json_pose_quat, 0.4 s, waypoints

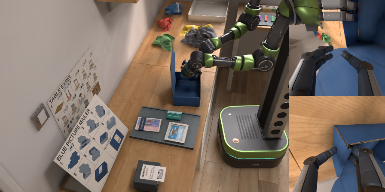R 482 11 44, 34 28 -90, -8 96 27, 3, tips 0 -7 141, 12 15 145, -12 12 146. L 545 61 153, 16 -84 -52, 39 54 -74, 19, tips 0 19 146, 12 -17 146, -12 -17 147. Base. Camera 618 1395 1221, 10 -71 -70, -99 -5 -10
{"right": {"position": [0.482, 0.011, 0.044], "rotation": [0.177, -0.016, 0.974, 0.139], "gripper": 0.003, "thumb": [0.000, -0.007, 0.141], "index": [0.012, 0.015, 0.145], "middle": [-0.012, 0.012, 0.146]}, "left": {"position": [0.545, 0.061, 0.153], "rotation": [0.165, 0.141, 0.861, -0.459], "gripper": 0.019, "thumb": [0.000, 0.019, 0.146], "index": [0.012, -0.017, 0.146], "middle": [-0.012, -0.017, 0.147]}, "base": [0.000, 0.000, 0.000]}

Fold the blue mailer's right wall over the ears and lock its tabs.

{"right": {"position": [0.480, 0.009, 0.039], "rotation": [0.168, -0.014, 0.976, 0.138], "gripper": 0.000, "thumb": [0.000, 0.004, 0.136], "index": [0.012, 0.003, 0.141], "middle": [-0.012, -0.007, 0.138]}, "left": {"position": [0.553, 0.011, 0.130], "rotation": [0.166, 0.148, 0.845, -0.486], "gripper": 0.020, "thumb": [0.000, 0.019, 0.145], "index": [0.012, -0.018, 0.146], "middle": [-0.012, -0.018, 0.147]}}
